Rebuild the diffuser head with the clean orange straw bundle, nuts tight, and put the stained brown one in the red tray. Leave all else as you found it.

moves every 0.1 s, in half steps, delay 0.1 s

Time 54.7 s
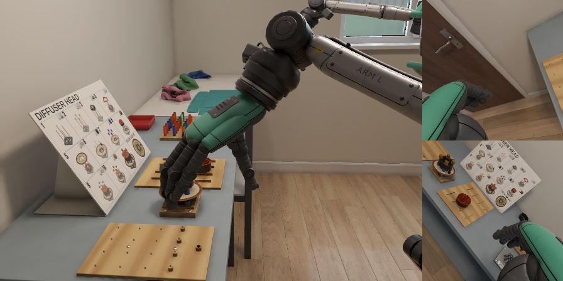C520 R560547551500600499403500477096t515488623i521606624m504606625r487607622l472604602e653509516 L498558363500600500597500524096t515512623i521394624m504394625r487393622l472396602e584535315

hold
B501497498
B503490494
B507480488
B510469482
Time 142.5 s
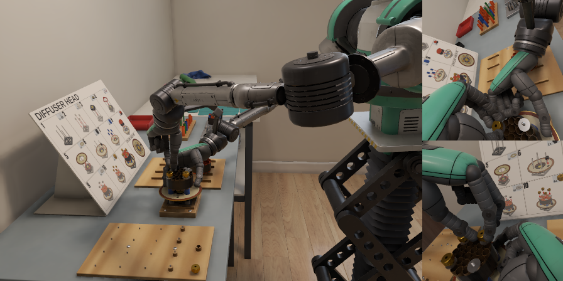C520 R478604460492550414400499509044t518507625i516588626m506544572r490541564l479539558e566568558 L473590461500600499542499409007t514465624i523442625m506443624r490458556l478458551e539526380

L499498502500422500500e503484490
L499500502500420500500
L499500502500416500500
L499498502500406500500
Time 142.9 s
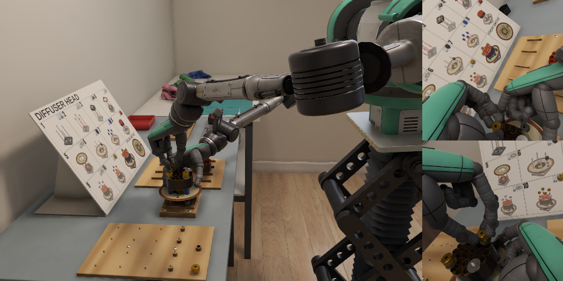C520 R478604460492550414400499509044t518507625i516588626m506544572r490541564l479539558e566568558 L473591461500600499580500440007t515465624i524443625m506443624r490457555l478458551e539524378

L499500502500392500500
L499500502500382500500e465516573
L499500502497380500500
L499498502497380500500
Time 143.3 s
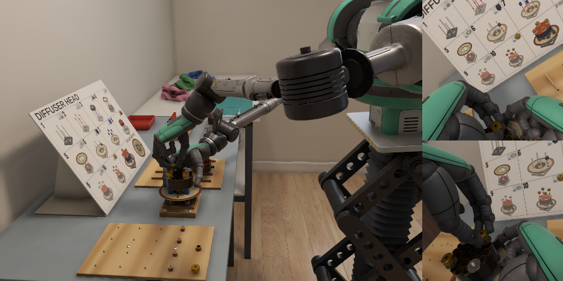C520 R478604460492550414400499509044t518507625i516588626m506544572r490541564l479539558e566568558 L473590461500600501600500508007t514465624i524443625m506443624r490457555l478458551e535527386

L499500502498380499500e472522610
L499500502498380499500
L500500500497380497500e487514615
L500500500497380497500e493498614
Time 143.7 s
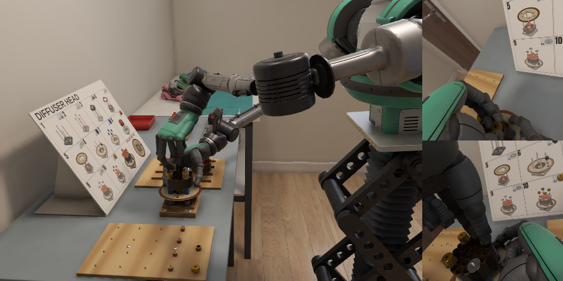C520 R478604460492550414400500509043t518507625i516588626m506544572r490541564l479539558e566568558 L472590461499600501551500586007t514465624i524443625m506443624r490457555l478458551e529532412

L500498500498380499500t505487496m500504499e500490612
L502498501498400499500e507486597
L503500500500424497500e509484576
L503498500501440498500
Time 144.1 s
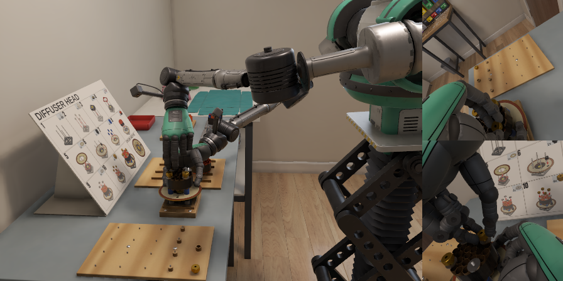C520 R478604460492550414400500509043t518507625i516588626m506544572r490541564l479539558e566568558 L472591461499600499479500598007t515465624i524443625m506442625r490457555l478458551e529530432

L501498498501446498500
L503500500501458498500t500494498i499503499m500503499
L503500500500482500500t498500500i500501500m500501500
L502500501500514500500t498501500i500499500m500499500e491492482
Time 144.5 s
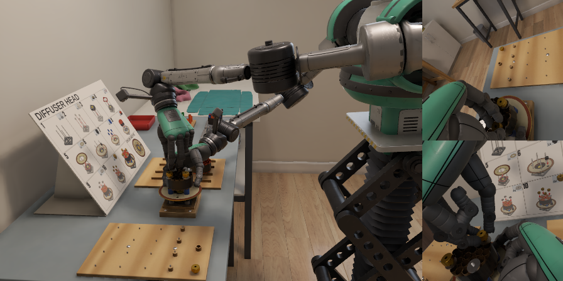C520 R478604460492550414400499509044t518507625i516587626m506544572r490541564l479539558e566568558 L473590461500600500447500585008t517465624i524443625m506442625r490457555l478458551e531529442

L500500500498548499500t499502500i500498500m500498500
L500500500500568497500t499502500i500498500m500497500
L500500500501586498500t499503500i500497500m500497500
L500500500500602500500t499503500i500497500m500497500
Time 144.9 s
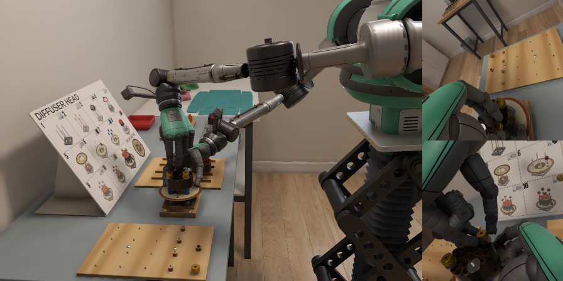C520 R478604460492550414400499509044t518507625i516587626m506544572r490541564l479539558e566568558 L473590461500600500480500598013t516468624i524441625m506439625r490457555l478458551e528527428

L501500498500614500500i500497500m500497500r500501501l500501501e491470399
L500500500501618498500i500497500r500501502
L502500501500618497500m500498500r500502506l500501504e506464403
L502500501498618499500i500498500r500501504l500501504
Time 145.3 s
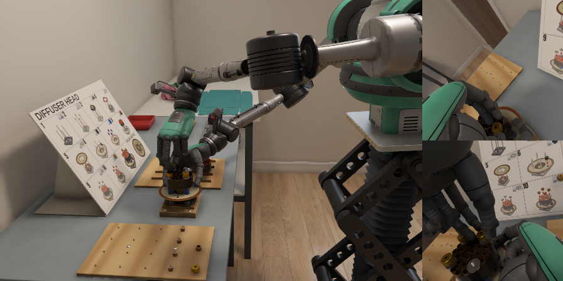C520 R478604460492550414400499509043t518507625i516587626m506544572r490541564l479539558e566568558 L472590461500600500557500582019t515470624i524437625m506436625r490458557l478459551e527521407

L502500501501618498500r500502507l501501506e522472403
L500500500501618498500t500501500r500501505
L501500498503618500500r500501505l500500503
L501500498503616500500r500500502l500500502e533488426
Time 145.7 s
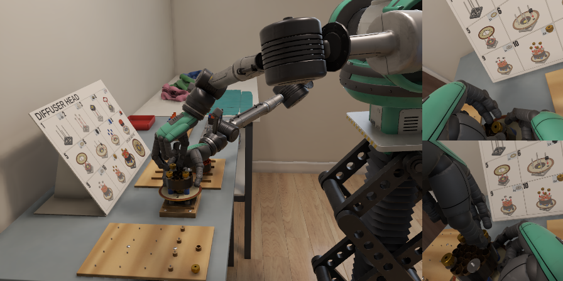C520 R478604460492550414400499509043t518507625i516588626m506544572r490541564l479539558e566568558 L472590461500600499599500511020t515471624i524436625m506435625r490460564l479461558e533517388

L500498500503604500500
L497496500503586500500e516480472
L497498500501574498500
L494498500502568501500
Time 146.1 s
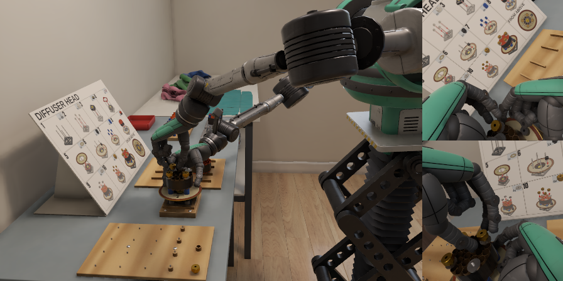C520 R478604460492550414400499509043t518507625i516588626m506544572r490541564l479539558e566568558 L473590461500600499583499444021t515471624i524436625m506435625r490460566l478461559e537513381

L496500502502568501500
L497500500502568501500e500542500
L499500502500568500500e499564507
L499500502498578499500e495584525
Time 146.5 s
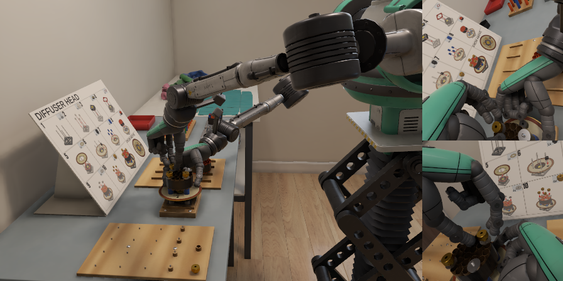C520 R478604460492550414400499509043t518507625i516588626m506544572r490541564l479539558e566568558 L473590461500600500547500412021t515471624i524436625m506435625r490460566l478461559e537521381

L500502500498594499500
L501504498501608498500
L499498502502614501500
L500498503500606500500t500496500i500504500m500505500
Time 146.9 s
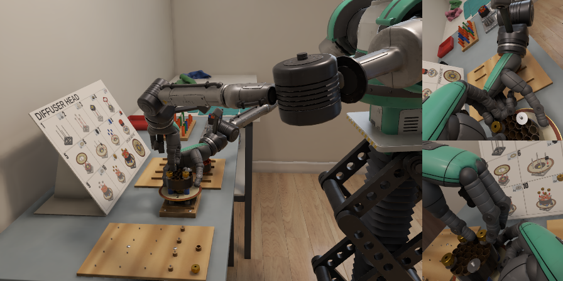C520 R478604460492550414400499509043t518507625i516588626m506544572r490541564l479539558e566568558 L473590461500600499492499400021t515471624i524436625m506435625r490460566l478461559e534530390

L499498502500584500500
L497498500497566500500t500496500m500505500
L497498500496558502500t499501500i499504500m500503500
L498498499496548502500t500497499i499500500m500501499
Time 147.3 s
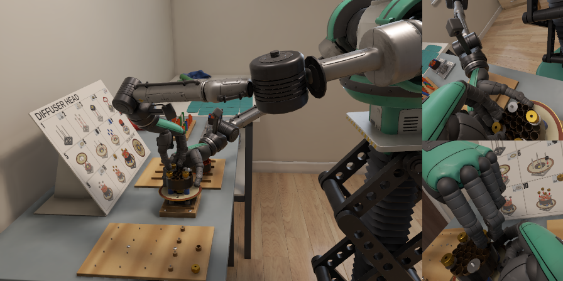C520 R478604460492550414400499509044t518507625i516587626m506544572r490541564l479539558e566568558 L473590461501600501431501428014t516469624i524439625m506440625r490460566l478461559e528530418

L498498499497526503500t500491497i499502499m500503498r500499498l501500498
Lt501486495i499504498m500504497r500500497
L498498499497502500500t501487496m500504498l501500497
Lt501488497m500504499r500500497
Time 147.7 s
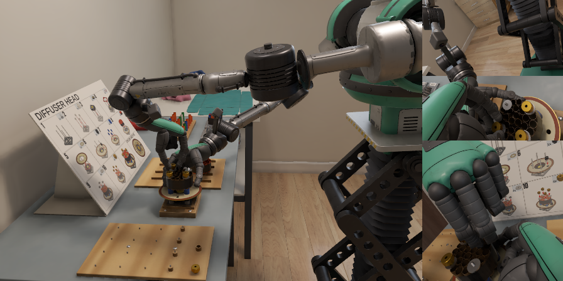C520 R478604460492550414400499509044t518507625i516587626m506544572r490541564l479539558e566568558 L473591461500600501420500440009t516466623i523442624m506442624r490460564l479461557e528529426

Lr500500497l500500498
Ll500500498
L497498500499490502500m500504498r500500497l500499498
L497498500499468502500l500499498
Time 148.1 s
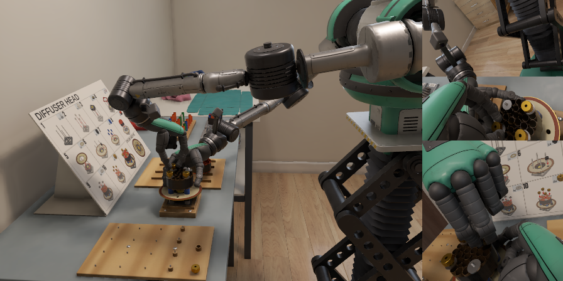C520 R478604460492550414400499509044t518506625i516587626m506544572r490541564l479539558e566568558 L473591461501600500420501440009t516466624i523442624m506443624r490460561l479460555e528529425

L498498499499450502500r500499497l500499498e501506391
L500498500500444500500t500488496i499504499m499506498l500499498
L499498502502436501500
L499500502502414501500r499499498l500499498e527506384
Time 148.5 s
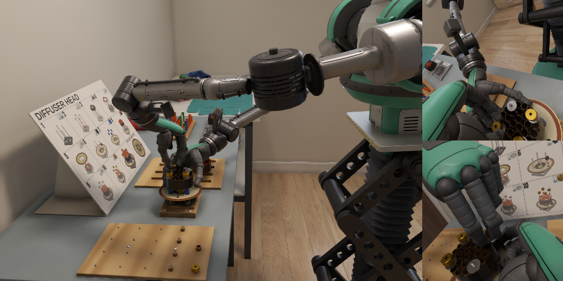C520 R478604460492550414400499509044t518507625i516587626m506544572r490541564l479539558e566568558 L473590461500600499445500417008t516466624i523442624m506443624r491459558l479459552e529531405

L497498500502394501500
L500498500502392501500i499506498r499499499
L502498501502398501500e534478419
L500498503503408500500
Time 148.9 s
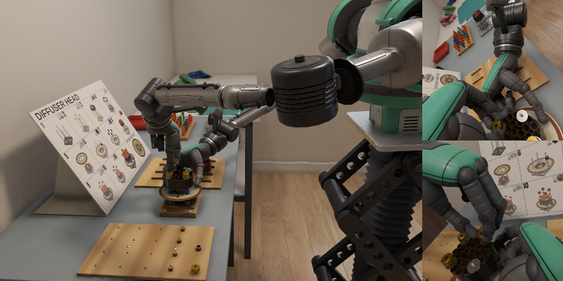C520 R478604460492550414400499509044t518507625i516588626m506544572r490541564l479539558e566568558 L472590461500600499504499400007t515465623i523441625m505444624r490458556l478458551e535530387

L499498504503414500500
L499498504503420500500
L500498503501420498500
L499498502500418500500
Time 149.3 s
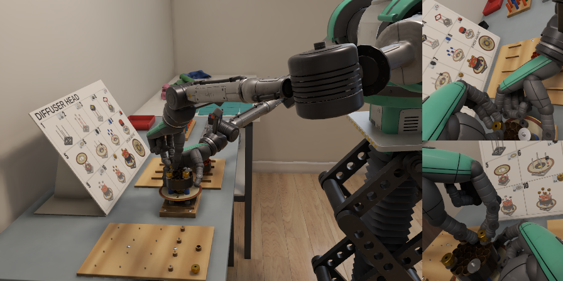C520 R478604460492550414400499509044t518507625i516588626m506544572r490541564l479539558e566568558 L473590461500600500567500426007t514465624i523442624m505444624r490458556l478458551e539524378

L497500503500416500500
L497500503500404500500
L497500503498390499500
L497500503497380500500e463516578
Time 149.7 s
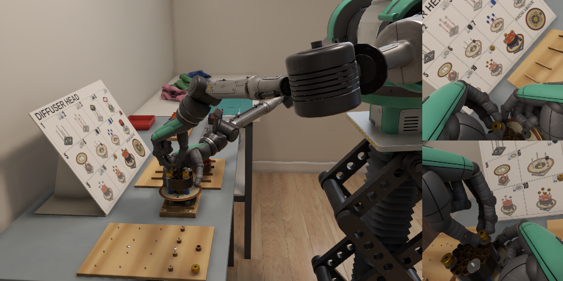C520 R478604460492550414400499509044t518507625i516588626m506544572r490541564l479539558e566568558 L473590461500600501598500481007t514465623i523442624m505444624r490458556l478458551e536527384

L497498503497378500500t503488496r500499499
L497498503497378500500
L499500502498380499500e472522610
L499498502498380499500
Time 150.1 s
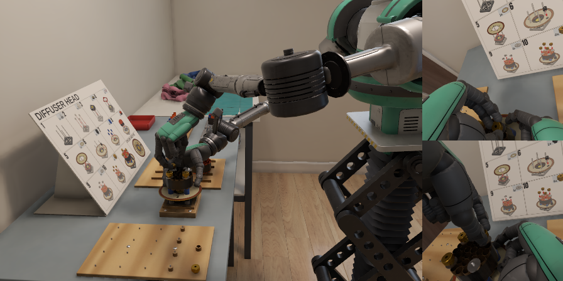C520 R478604460492550414400500509043t519507625i516588626m506544572r490541564l479539558e566568558 L472590461499600501579500561007t514465624i523442624m505444624r490457556l478458551e530531403

L500498500498378499500e489512616
L502500501497378497500e496496617
L502500501497382497500e504486613
L502500501498408499500e506486592
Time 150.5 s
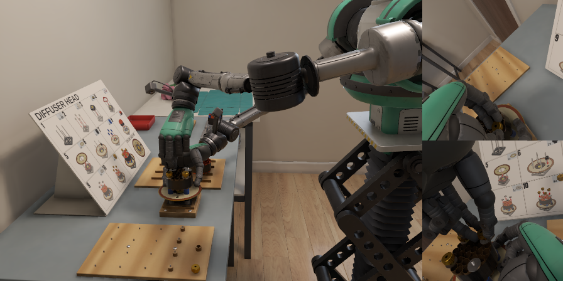C520 R478604460492550414400500509043t519507625i516588626m506544572r490541564l479539558e566568558 L472590461499600500506500600007t515465623i523442624m505444624r490457556l478458551e528531425

L502498501501438498500
L503498500501456498500e506486549
L503500500500460497500
L500498500500460497500
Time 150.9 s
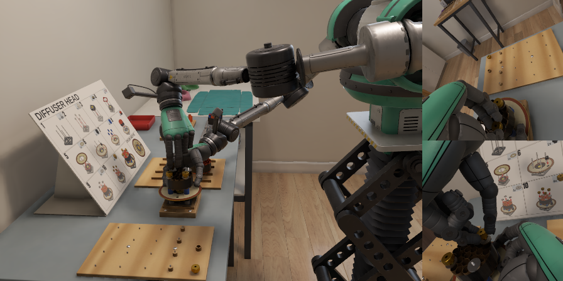C520 R478604460492550414400499509043t518507625i516588626m506544572r490541564l479539558e566568558 L472590461499600500463500593007t515465623i523442624m505444624r490457556l478458551e530528437

L502500501500462497500
L503500500501474498500
L503498500501488498500
L503496500t502493499i499505499m501503499e498498499
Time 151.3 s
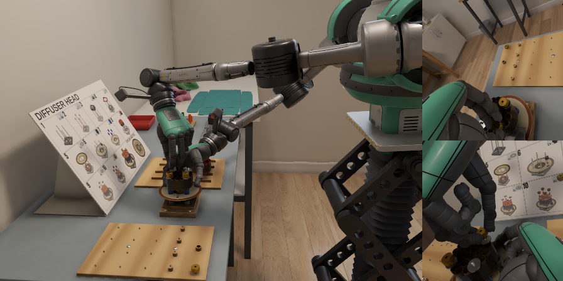C520 R478604460492550414400499509043t518507625i516588626m506544572r490541564l479539558e566568558 L472590461499600500444500583007t515465623i523441625m505444624r490457556l478458551e533528447

L502494501m501502499e497496495
L502490501e493492489
L500486500t501492498e493488489
L500484500e493486486
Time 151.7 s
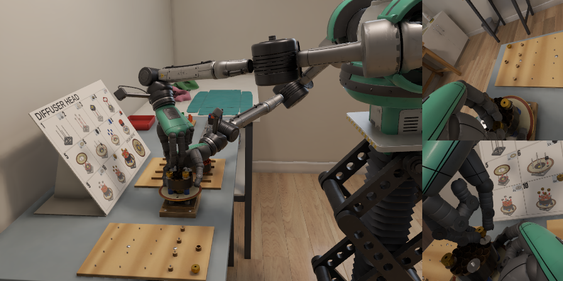C520 R478604460492550414400499509044t518507625i516588626m506544572r490541564l479539558e566568558 L473588461500600500443500582008t516465624i523441625m506444624r490457556l478458551e532526446

L500486500e496488486
L500488500e496492492
Le498496496
hold
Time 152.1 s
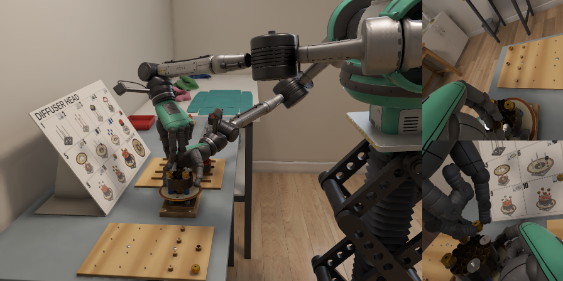C520 R478604460492550414400499509044t518507625i516588626m506544572r490541564l479539558e566568558 L473586461500600500443500582008t516465624i523441625m506444624r490457556l478458551e531525444

hold
L502496488500512500500
L505494475500524500500
L507492467500530500500
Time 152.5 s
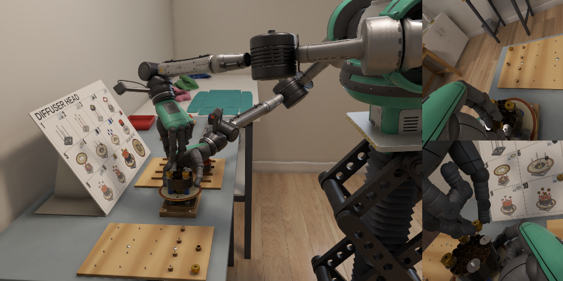C520 R478604460492550414400499509044t518507625i516588626m506544572r490541564l479539558e566568558 L473585461500600500446500584008t516465624i523441625m506444624r490457556l478458551e530524441

L508492465501534498500t500490497i499506498m500503499
L512494452501550498500t500489496i499507497m500504498e488464406
L514498436500566500500t500488496e496444390
L520502423498578499500i499507497e509444377
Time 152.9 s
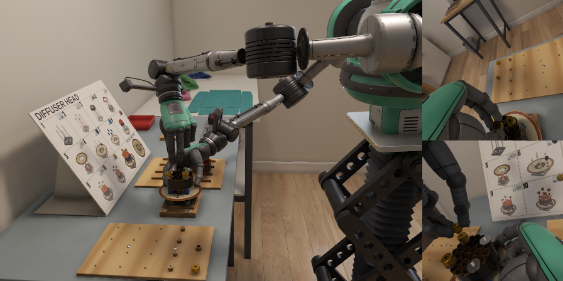C520 R478604460492550414400499509044t518507625i516587626m506544572r490541564l479539558e566568558 L475584451499600500476500597007t516465624i523441625m506444624r490457556l478458551e526515415

L526502410500592497500e526448360
L528504398500606497500t501489496e549462340
L529502394500612497500e574476332
L529502394500612497500e601488334
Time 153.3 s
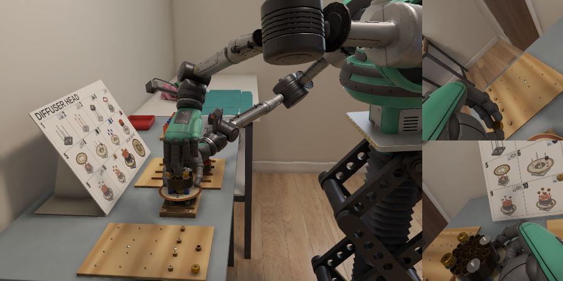C520 R478604460492550414400499509044t518507625i516587626m506544572r490541564l479539558e566568558 L480584432499600500543500590007t516465624i524442625m506444624r490457556l478458551e536507383

L531504395500612497500
L531508398501610498500
L530524402503604500500e662554383
L524540413502592501500
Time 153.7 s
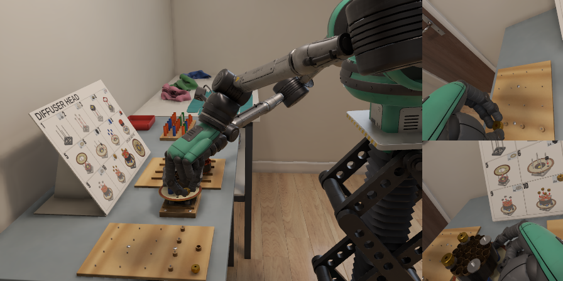C520 R478604460492550414400499509044t518507625i516588626m506544572r490541564l479539558e566567558 L485585413501600500591499541007t516465624i524442625m506444624r490457556l478458551e557508360

L516562435499566502500
L505574460500538503500
L503586481500516500500
L502582494
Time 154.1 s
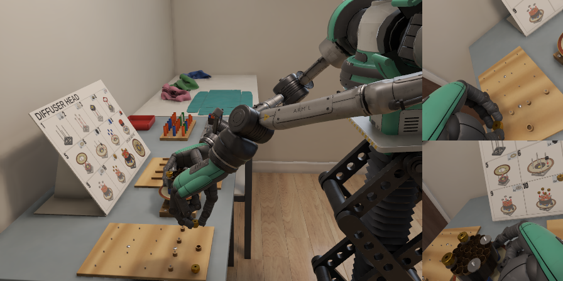C520 R478604460492550414400499509044t518507625i516588626m506544572r490541564l479539558e566568558 L489599399500600500600500491007t516465624i524442625m506444624r490457556l478458551e575517350

L500562500
L500542500
L498526499
L500520500500500500500t501492498i499505499m500503499
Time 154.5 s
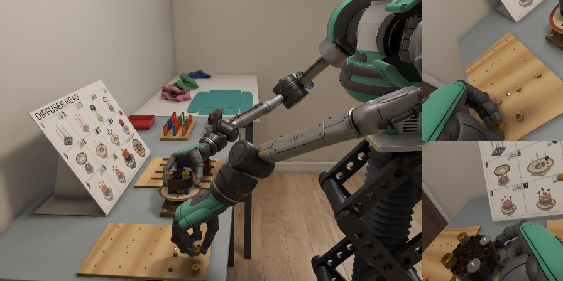C520 R478604460492550414400499509044t518507625i516588626m506544572r490541564l479539558e566568558 L489611399500600500600500491007t516465624i524442625m506444624r490457556l478458551e571519352

Lt500498500i500501500m500501500
Lt500501500i500499500m500499500
Lt500501500i500498500m500498500
Lt500502500i500498500m500498500
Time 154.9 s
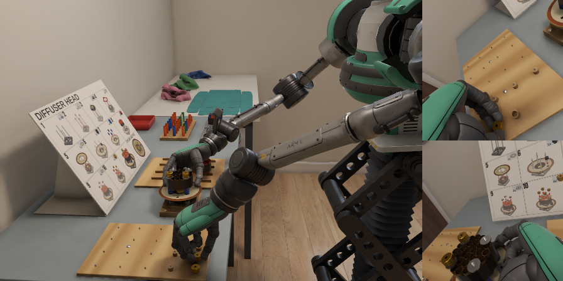C520 R478604460492550414400499509044t518507625i516588626m506544572r490541564l479539558e566568558 L489612399500600500600500491009t515466624i524441625m506443625r490457556l478458551e570519352

Lt500502500i500498500m500497500
Lt500505500i500494500m500492500r500501502l500501501
Lt500505500r500501504l500501504
Lm500494501r500502507l501502506
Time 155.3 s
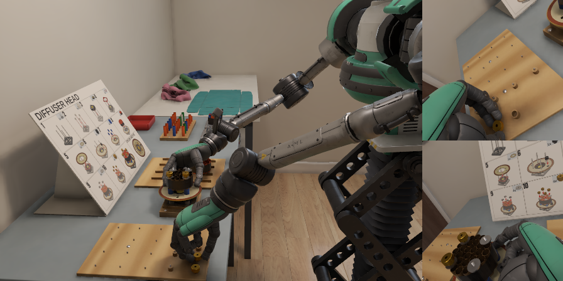C520 R478604460492550414400499509044t518507625i516588626m506544572r490541564l479539558e566568558 L489612399500600500600500491018t515470624i524436625m506437624r490458556l478459551e570519352

Ll500501504
Lt500501500
Lr500500502l500500502
Lr500500502
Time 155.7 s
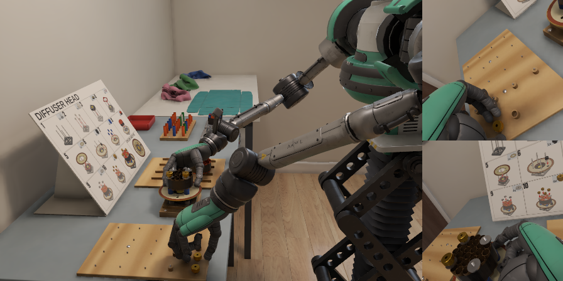C520 R478604460492550414400499509044t518507625i516588626m506544572r490541564l479539558e566568558 L489612399500600500600500491024t515473624i524433625m506433625r490460564l478460557e570519352

Lr500500502
Lr500500502l501500502
L498498499r500500502
L497484500500502500500
L499468502500510500500i500499500l500501501
L498454506500530500500i500500501e527498489
